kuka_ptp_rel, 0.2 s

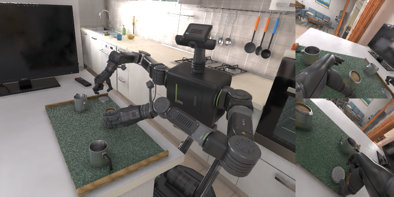R joints 96 119 -72 135 -93 67 -155, 304 -448 58, 0 0 -100, 99 -11 0, 32, tips 16 15 108, 16 79 109, 6 44 74, -9 40 66, -22 39 59. L joints 92 27 -81 119 -139 45 -56, 438 -143 116, -13 -87 -47, -99 15 0, 96, tips 15 12 123, 21 -106 124, 4 -106 125, -13 -107 122, -28 -104 102. Torso joints 195. Base. Camera 895 447 561, -66 -60 -45, -69 72 6

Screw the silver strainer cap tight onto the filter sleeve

R: PTP_REL {A1 -0.01, A2 0.00, A3 -0.06, A4 -0.02, A5 -0.03, A6 -0.04, A7 -0.02}
R: GRIP(31.9)
L: PTP_REL {A1 -2.33, A2 -0.21, A3 -0.86, A4 -0.25, A5 -3.02, A6 -0.65, A7 0.38}
